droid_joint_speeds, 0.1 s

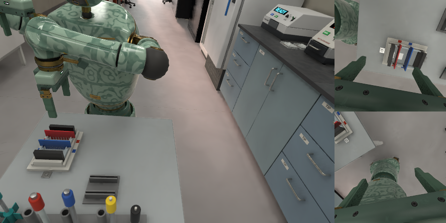R joints 139 40 -67 125 -97 138 -135, 341 -153 276, 0 0 -100, 0 -100 0, 110. L joints 124 26 -85 103 -118 123 -38, 504 82 155, 1 1 -100, 96 27 1, 110. Torso joints 143. Base. Camera 955 480 559, -79 -10 -60, -22 97 13

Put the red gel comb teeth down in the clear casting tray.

[0.00, 0.00, 0.00, 0.00, 0.00, 0.00, 0.00, 0.00, 0.04, 0.02, 0.03, 0.06, 0.04, 0.04, 0.03, 0.00, 0.000, 0.000, 0.000, 0.00]
